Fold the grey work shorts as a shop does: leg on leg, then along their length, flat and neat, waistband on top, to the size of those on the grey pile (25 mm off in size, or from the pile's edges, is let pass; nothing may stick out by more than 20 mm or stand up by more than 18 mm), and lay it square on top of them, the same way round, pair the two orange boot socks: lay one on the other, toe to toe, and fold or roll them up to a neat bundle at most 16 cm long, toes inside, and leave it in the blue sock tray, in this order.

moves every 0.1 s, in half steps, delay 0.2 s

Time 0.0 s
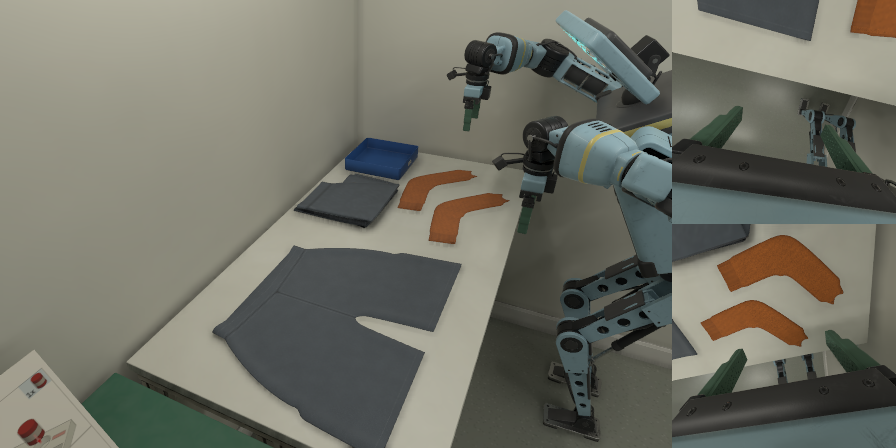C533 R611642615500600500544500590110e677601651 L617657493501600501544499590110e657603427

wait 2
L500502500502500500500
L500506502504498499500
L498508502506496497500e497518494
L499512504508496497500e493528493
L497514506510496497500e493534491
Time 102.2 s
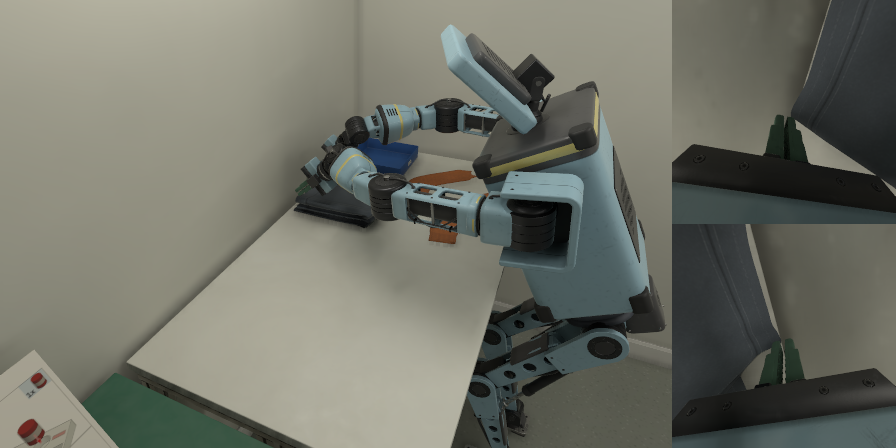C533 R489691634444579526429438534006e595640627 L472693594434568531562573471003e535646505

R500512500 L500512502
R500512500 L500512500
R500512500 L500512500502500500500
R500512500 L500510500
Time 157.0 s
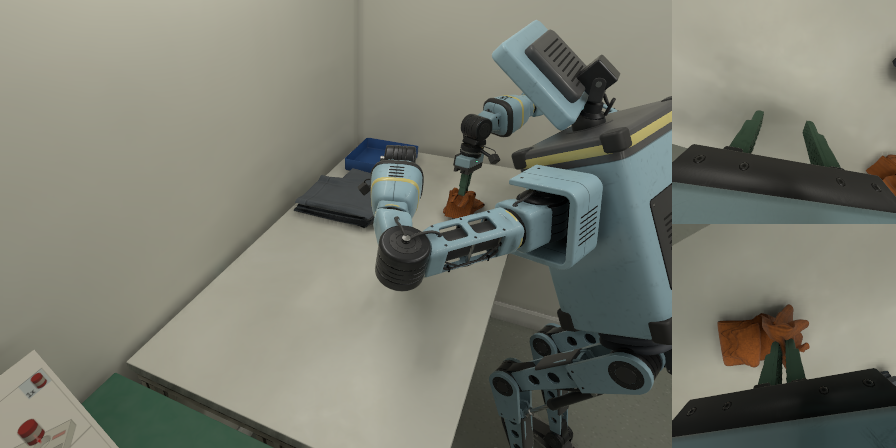C533 R604689585487598485437481425007e683626623 L541677506500600500526500596056e534635430

R509500509496508503500
R503500504498504502500
hold
R500500500
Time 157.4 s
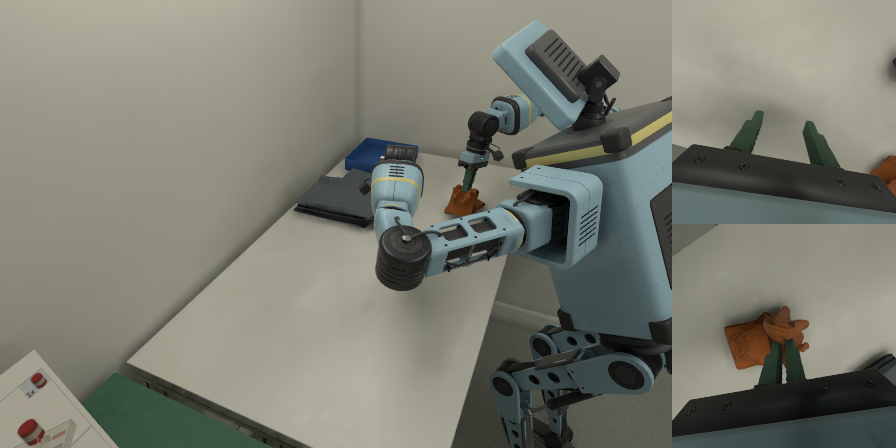C533 R607689588482597482431475432007e688627624 L541677506500600500526500596056e534635430

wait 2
R503502504498502502500
R507502505497504504500e519496504
R512502511493510509500
R514504514491514511500
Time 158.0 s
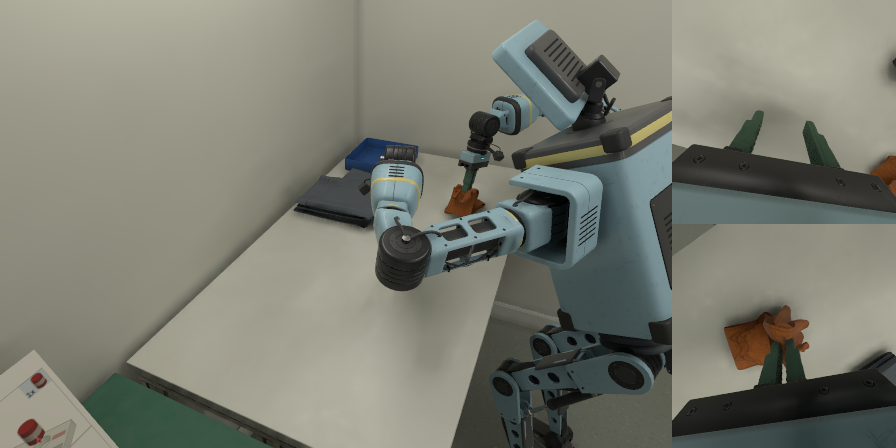C533 R607689588481596481431473433007e690627625 L541677506500600500526500596056e534635430

R516510516490516513500
R516508516488516516500
R517508518488516516500
R515510518490516515500
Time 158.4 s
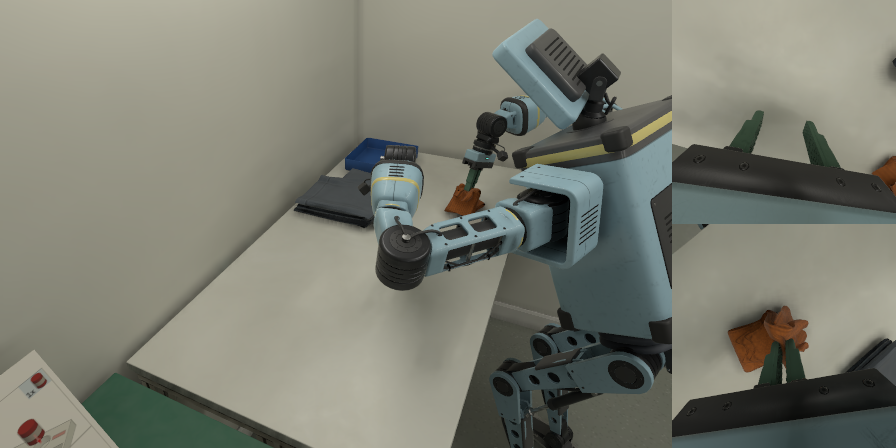C533 R610690591470593477427463442007e701631626 L541677506500600500526500596056e534635430

R515510518490516515500
R515512518488516516500
R513512520488514516500
R513514520490514517500
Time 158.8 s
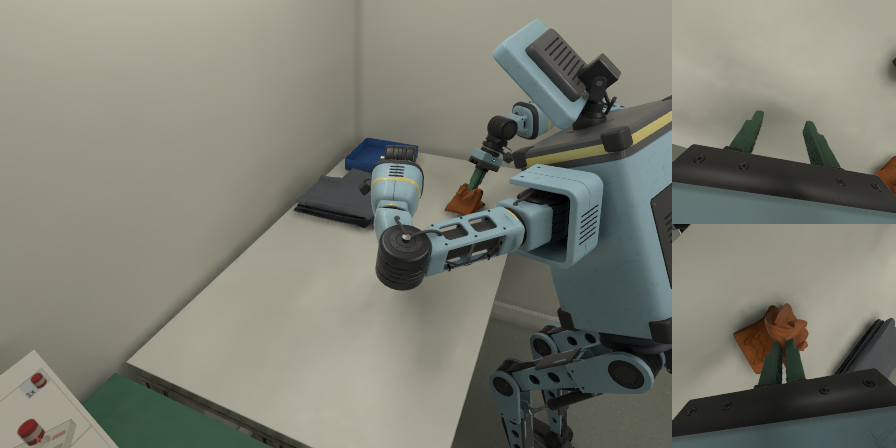C533 R613692595457586475426450455007e713635627 L541677506500600500526500596056e534635430

R513514518491512519500
R515516518491512519500
R513516520492512519500
R511518521493512521500
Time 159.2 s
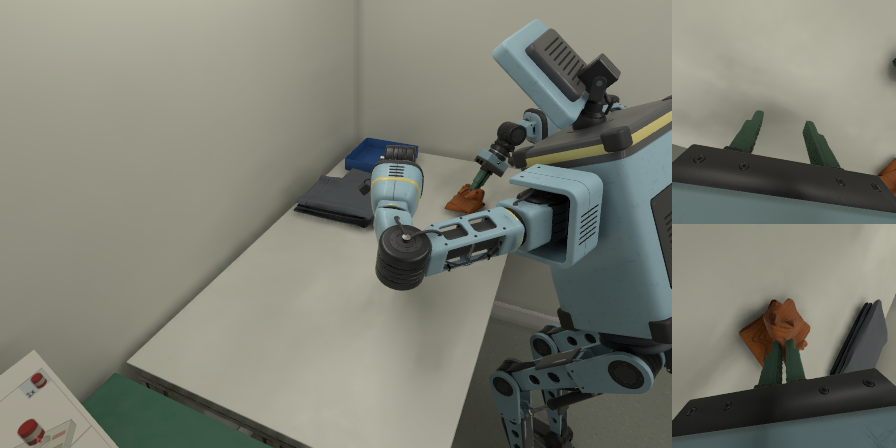C533 R616695599443578473430437466007e724641625 L541677506500600500526500596056e534635430

R511518519491510521500
R511518519490510517500
R508514515494508513500
R505510507497506508500
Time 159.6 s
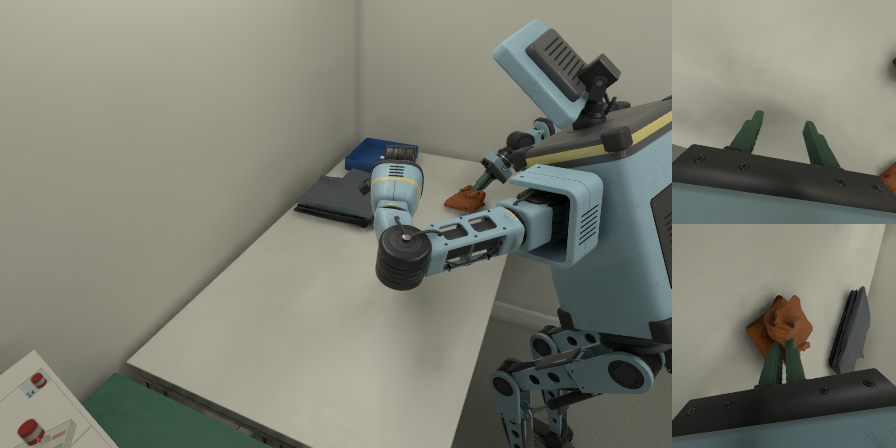C533 R619699604430566473438425476007e733645622 L541677506500600500526500596056e534635430

R503504504
hold
hold
hold
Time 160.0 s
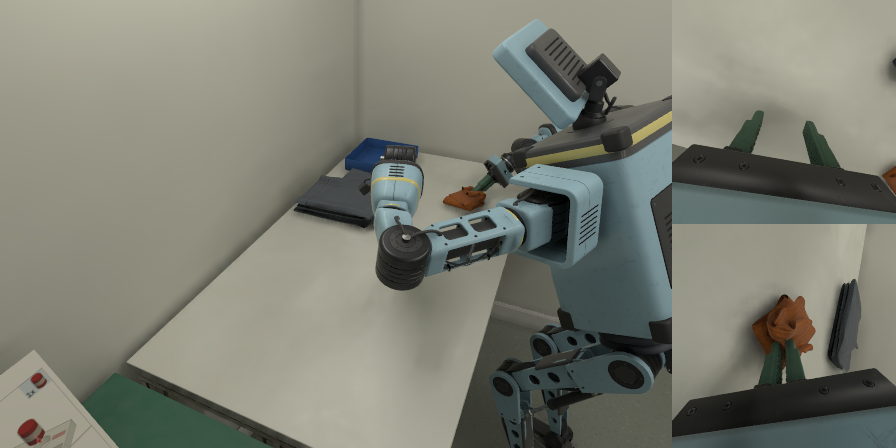C533 R620700605426562475441422480007e735646621 L541677506500600500526500596056e534635430

R500502502500494502500
R502504502498488502500
R503504506497480504500
R505504507497474504500e492514501
R505504507499478504500
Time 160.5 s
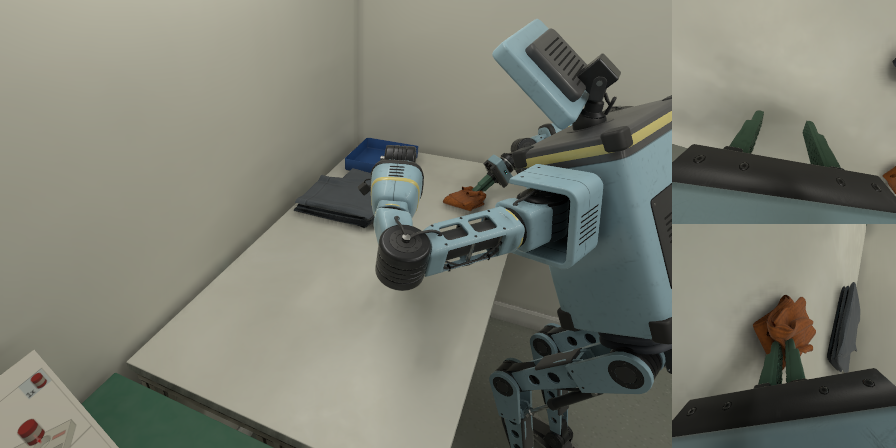C533 R620701606427561470443421477007e734648621 L541677506500600500526500596056e534635430

R503500506501484504500
hold
hold
hold
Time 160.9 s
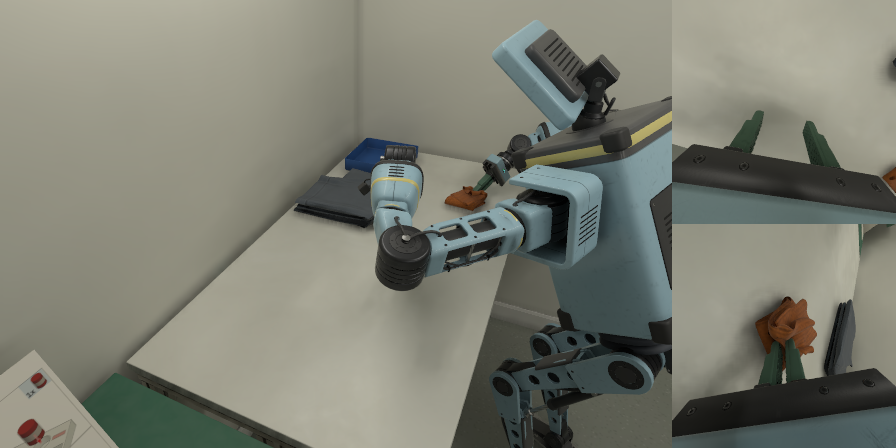C533 R621701607430559459450419470007e733650621 L541677506500600500526500596056e534635430

R500500500500500500505
hold
hold
R500498500
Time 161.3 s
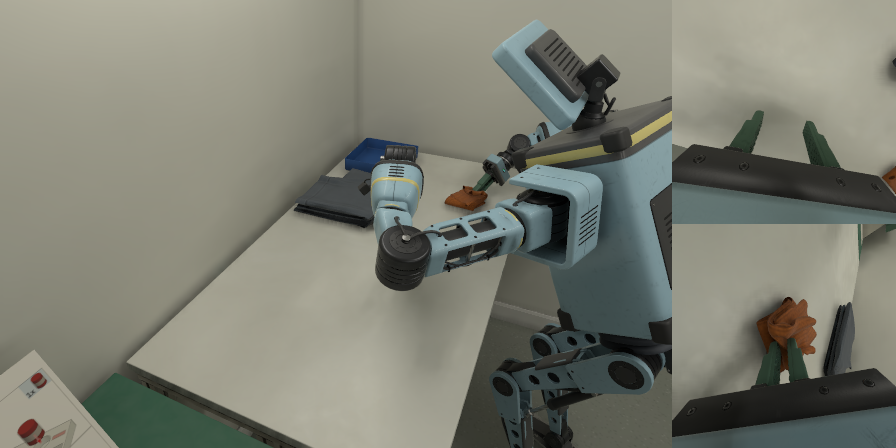C533 R621701607430559459450419470012e733650621 L541677506500600500526500596056e534635430

R500496500498500500508
R500496500
R500496500
R507494505502500498500
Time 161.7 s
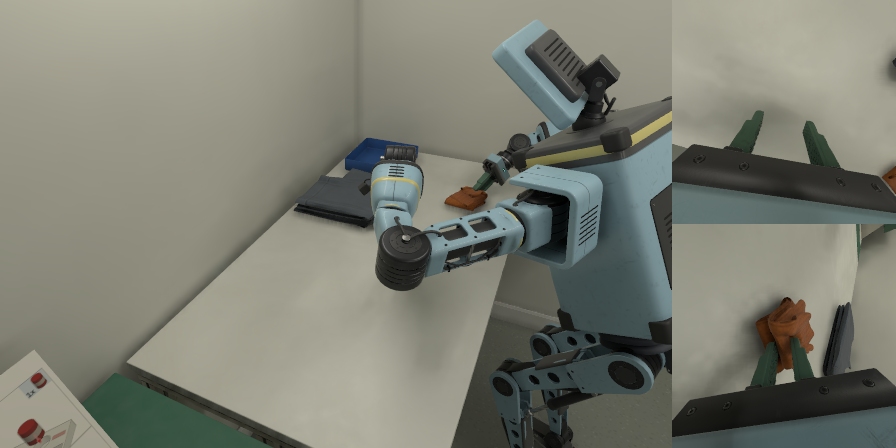C533 R621701607430558458450419470020e733650621 L541677506500600500526500596056e534635430

R518492514505500493504
R527490519505500491500
R531488520505500491504
R524484517509496489500
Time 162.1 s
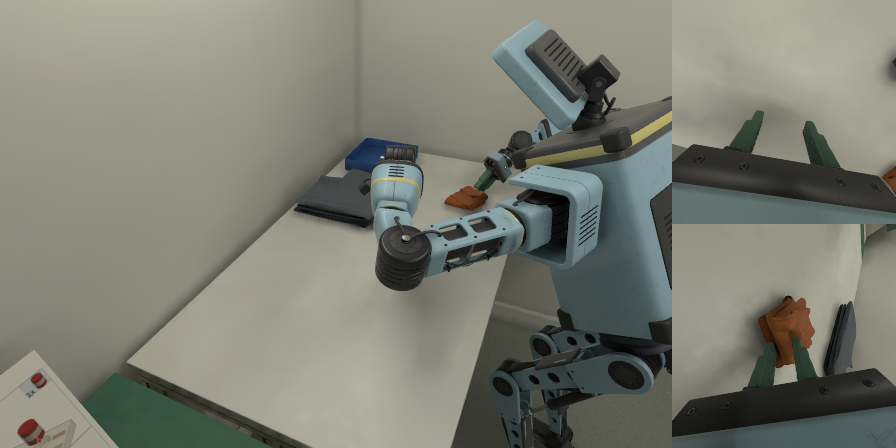C533 R624699610433562460447421469024e735648621 L541677506500600500526500596056e534635430

R517484510512492482504
R511482507513490480500
R509478507515492480504e481468511
R509476507515492478500
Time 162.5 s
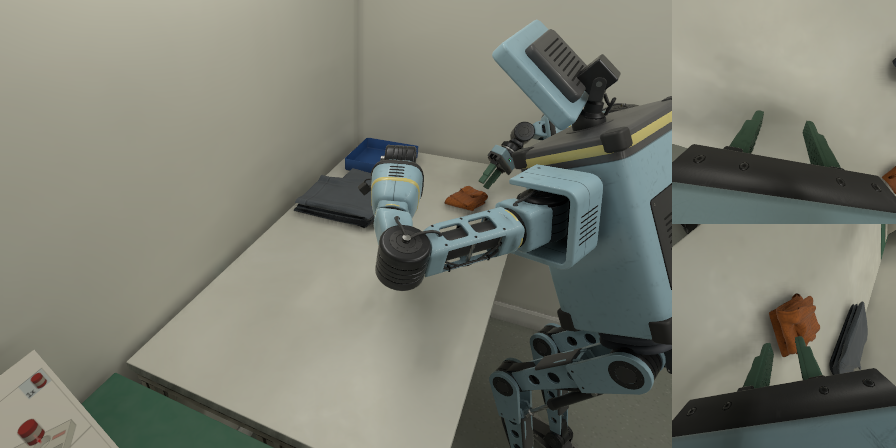C533 R628696612442572462440431460032e735644621 L541677506500600500526500596056e534635430

R507476505513490478504
R504480503513490478500
R503482504515490480505
R500482502516488482500
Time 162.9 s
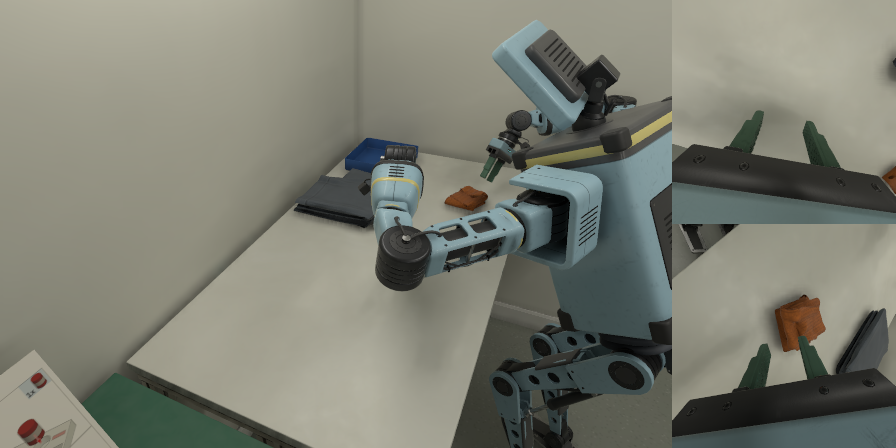C533 R630691613457584467433446449040e730638624 L541677506500600500526500596056e534635430

R500484500516486484505
R498486500516486486500
R496486503516486486505
R496486503516484486500
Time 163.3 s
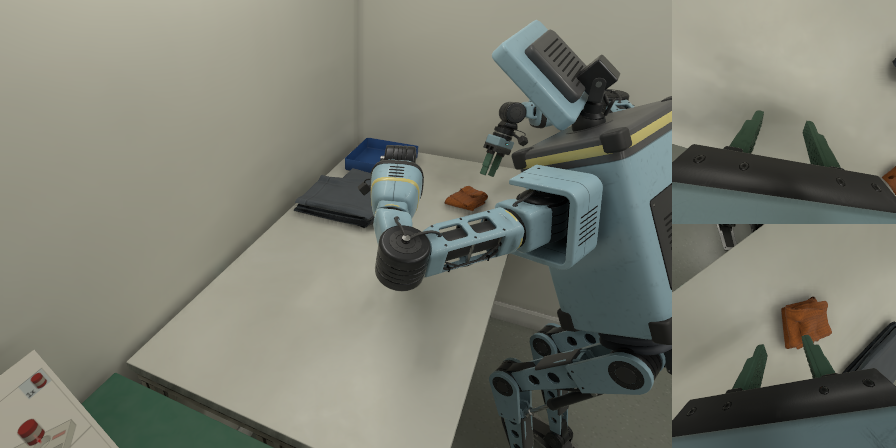C533 R630687614470592475433461437050e723634625 L541677506500600500526500596056e534635430

R494488503516484486505e458474504
R492488503516484486500
R492490503516486486505
R492494503516486484500
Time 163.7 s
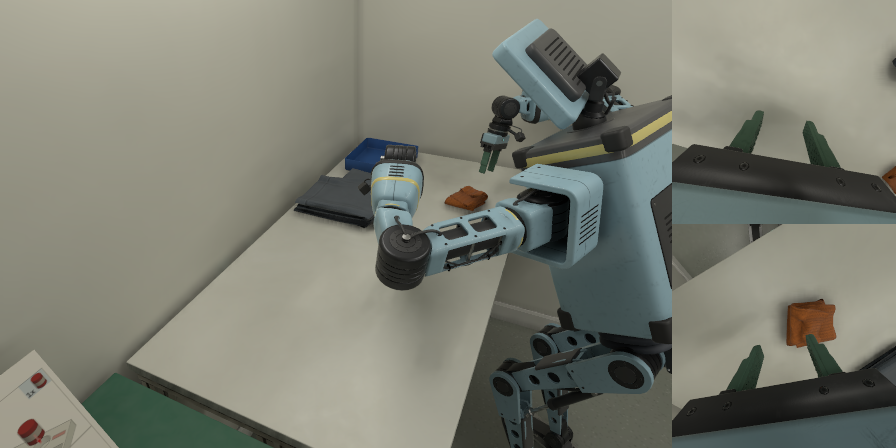C533 R629684614483597484437476426060e715629626 L541677506500600500526500596056e534634430

R489490506516484486505
R489492506516484486500
R487492506516486486500
R490496503513490490500
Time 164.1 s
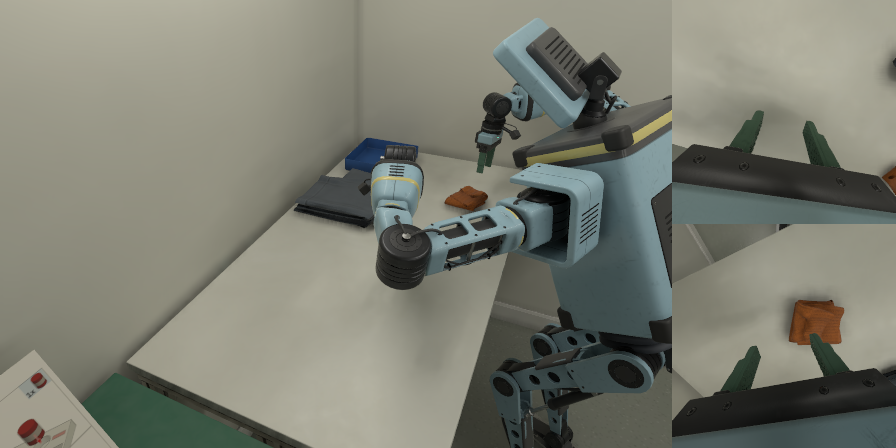C533 R627682615495600494444493417070e706625626 L541677506500600500526500596056e534634430

R496498501
hold
hold
R500500498500504500500
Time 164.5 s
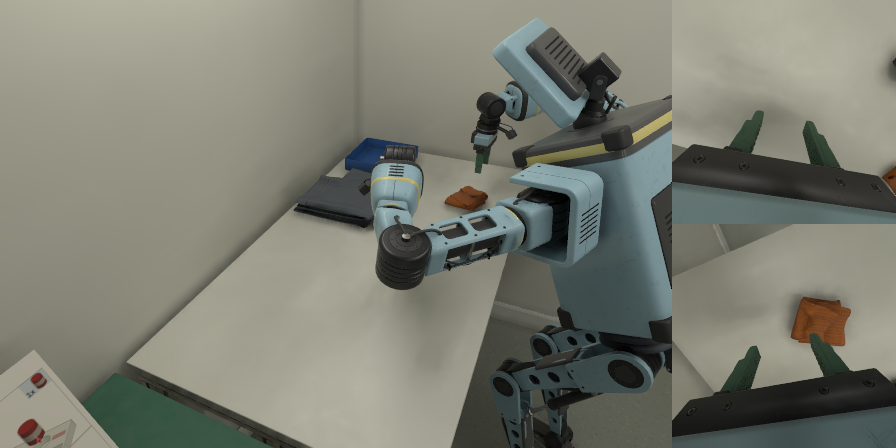C533 R625682616500600500448500415070e702624626 L541677506500600500526500596056e534634430

R497502496500510500505
R495502495500520500500
R493502491500528500503
R493502491500532500500
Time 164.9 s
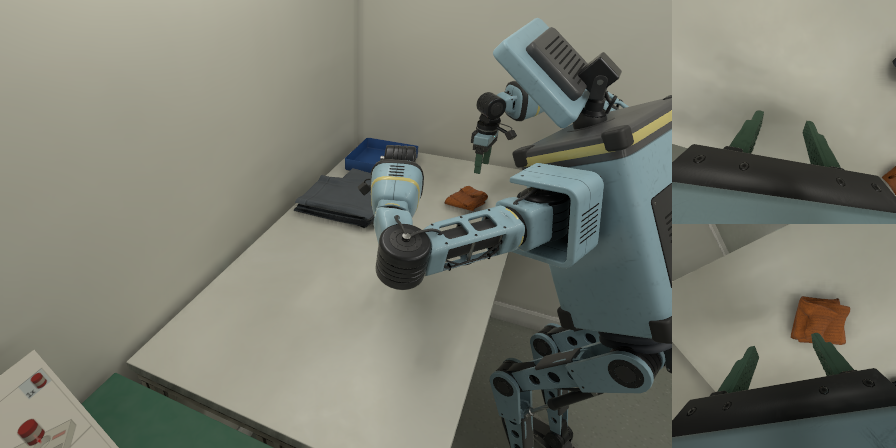C533 R625682615500600500441500419075e701624626 L541677506500600500526500596056e534634430

R492504489500534500503
R492504489500536500500
R493504491500536500504
R493504491500534500500e488494498
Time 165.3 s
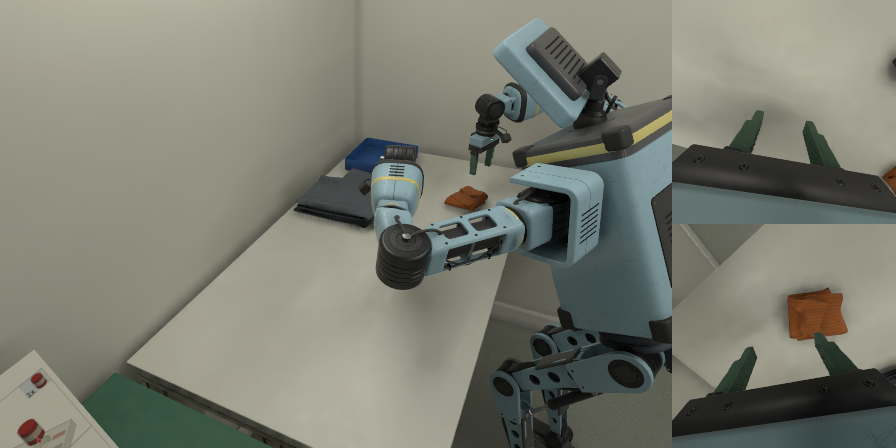C533 R623683613500600500423500437081e699624626 L541677506500600500526500596056e534634430

R493506491500534500503e488492498
R495506491500534500500
R495506491500536498504
R493504493500536500500
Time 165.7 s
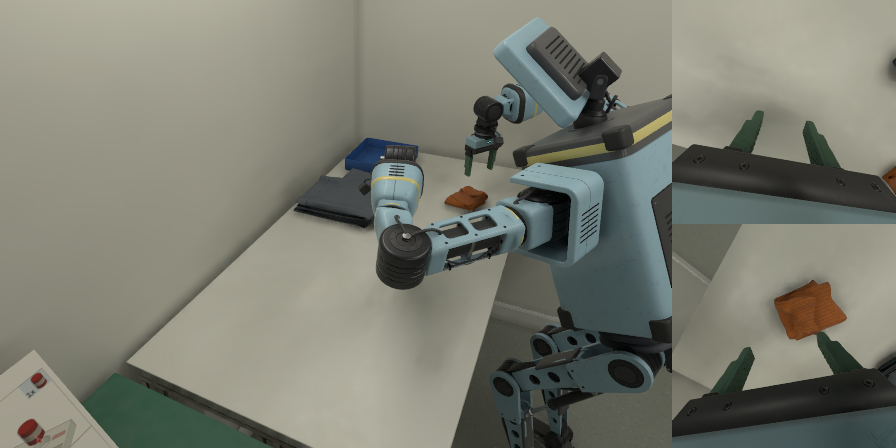C533 R622684611500600500409500459088e697624626 L541677506500600500526500596056e534635430

R493506493500534500503
R493506493500534500500
R493506491500534500500
R495508491500534500500
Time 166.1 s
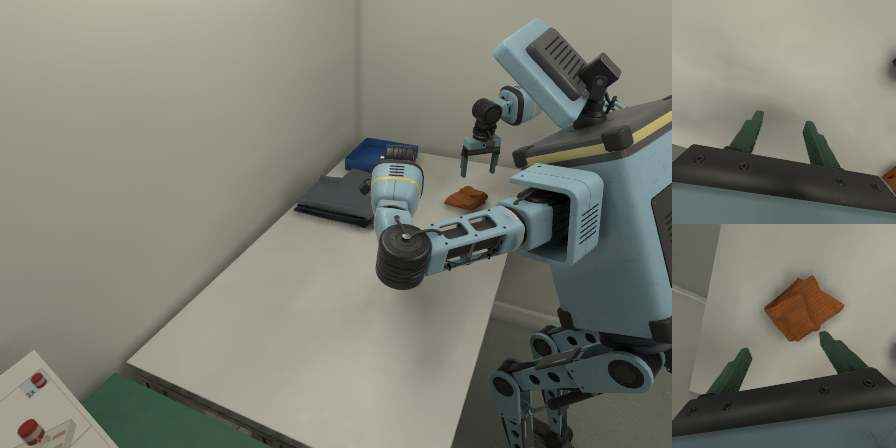C533 R620685609500600500401500484095e695624625 L541677506500600500526500596056e534635430

R495508493500534500504e490494497
R493508493500536500500e490492497
R493508493502536500500e488500498
R495508493500534498500e492504499
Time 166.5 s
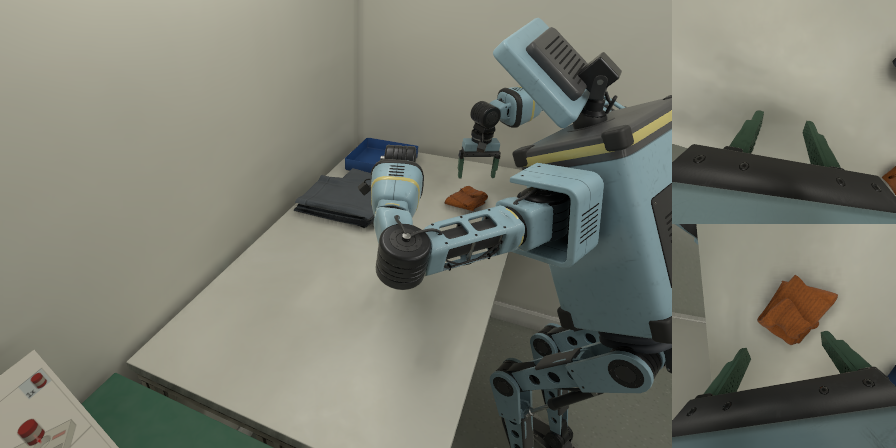C533 R619687607500600500401500511099e694624625 L541677506500600500526500596056e534634430

R495508495500534500504
R495510495500534500500
R495510493500534500500
R493512495500536500500
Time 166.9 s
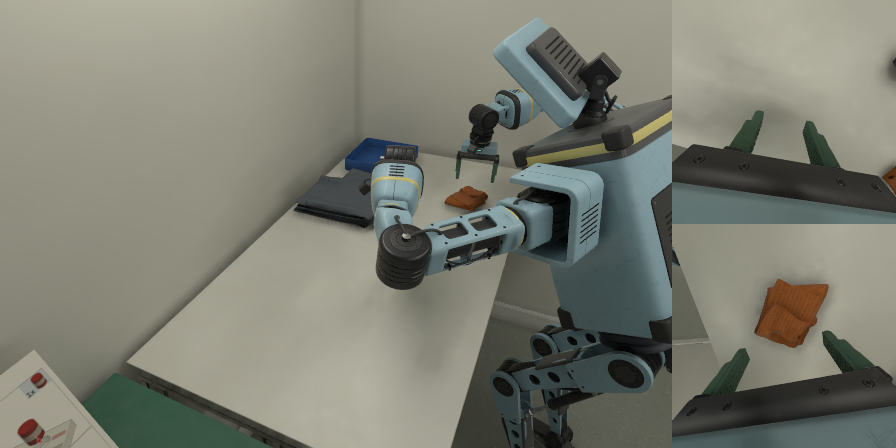C533 R618689606500600500407500536103e692625625 L541677506500600500526500596056e534634430

R493512495500536500505
R495512495500534500500
R495512495502534500500
R495512495502534500500e490498497
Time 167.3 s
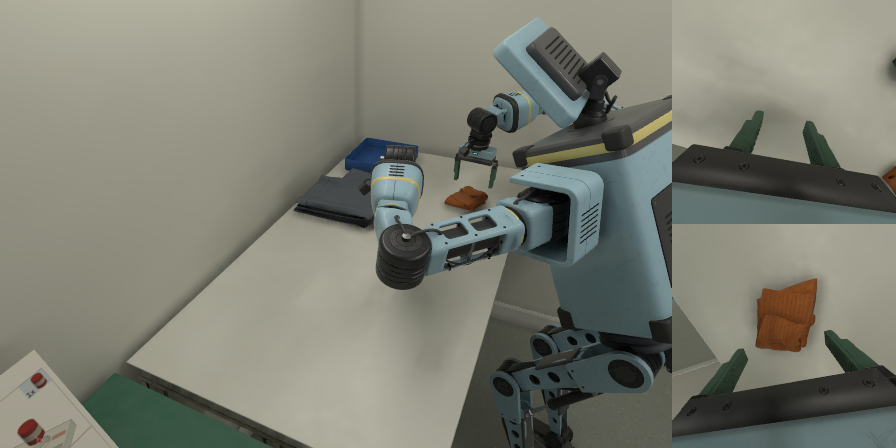C533 R616691605500600499420500560108e690626625 L541677506500600500526500596056e534634430

R495512495500530500500
R496508497500522500500
R498506498500514500500
R500502500500508500500
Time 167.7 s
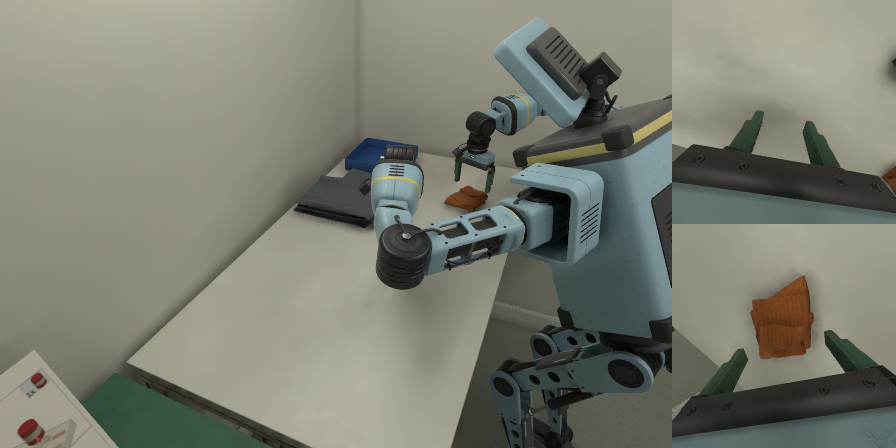C533 R615694604500600500435500576108e689627624 L541677506500600500526500596056e534634430

hold
hold
hold
R500508500
R500518500
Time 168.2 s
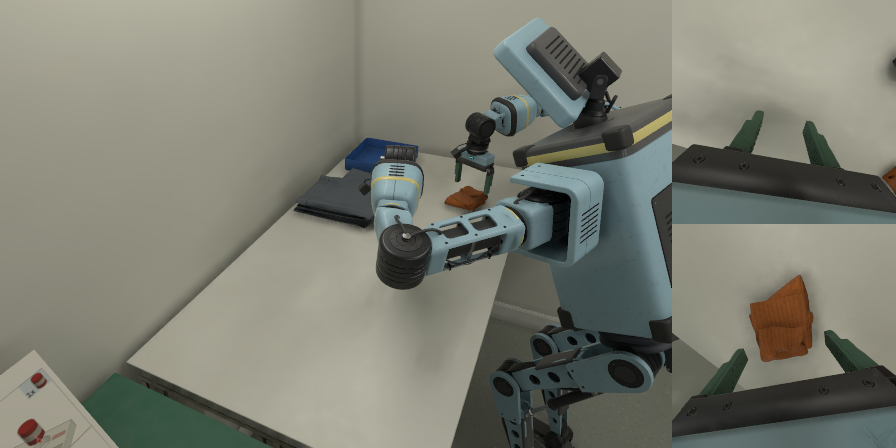C533 R615694604500600500437500578108e689627624 L541677506500600500526500596056e534634430

R500532500
R500542498
R500546498
R502546498
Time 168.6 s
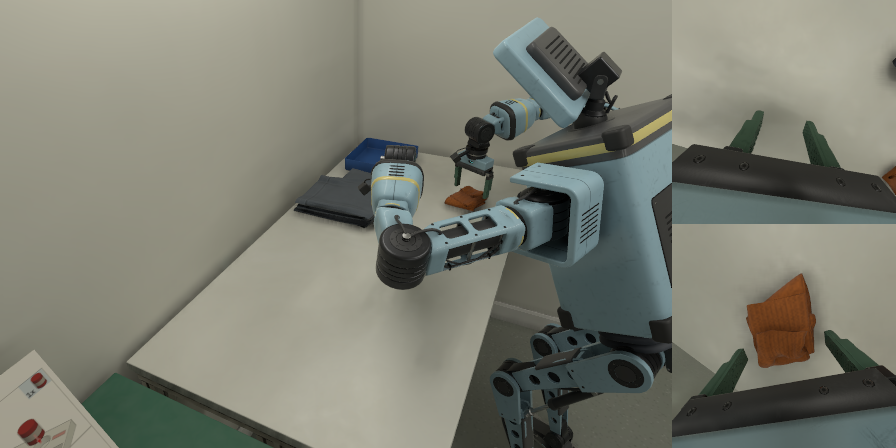C533 R615700604500600500437500578108e688630624 L541677506500600500526500596056e534634430

R502536500
R500524500
R500512500
hold
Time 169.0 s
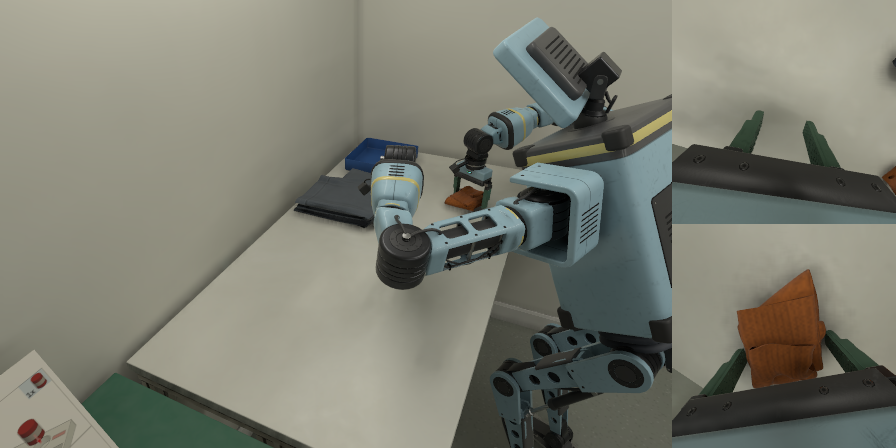C533 R616708604500600500437500578108e687635624 L541677506500600500526500596056e534634430

hold
R500502500
hold
hold
R500502500
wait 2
R500502500498498498496
hold
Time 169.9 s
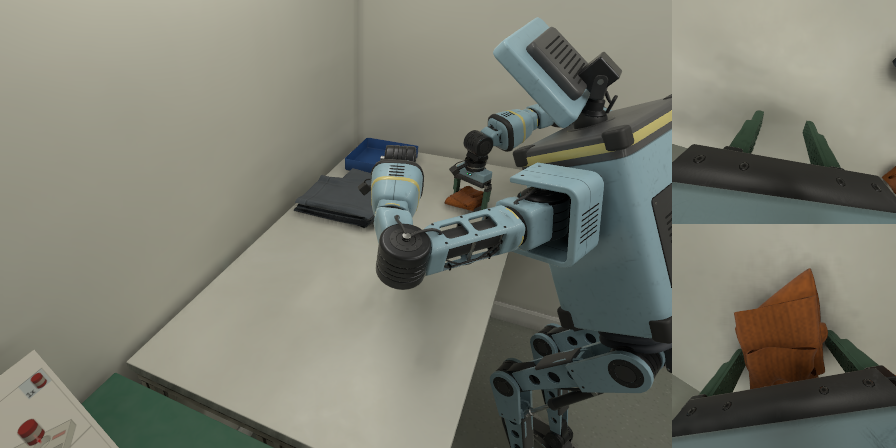C533 R616709603500600500437500578108e687635624 L541677506500600500526500596056e534634430

R500502498500500500495
hold
hold
hold
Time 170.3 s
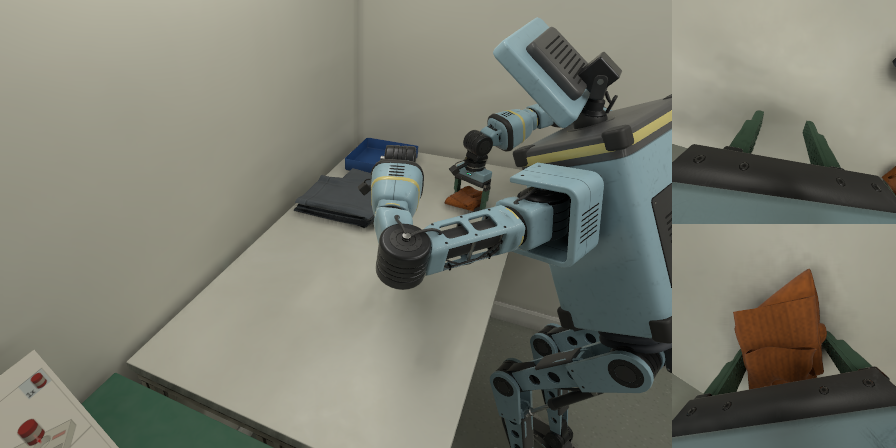C533 R615709604499600500437499578100e687635624 L541677506500600500526500596056e534634430

R500502498498500498493
hold
hold
R502500500
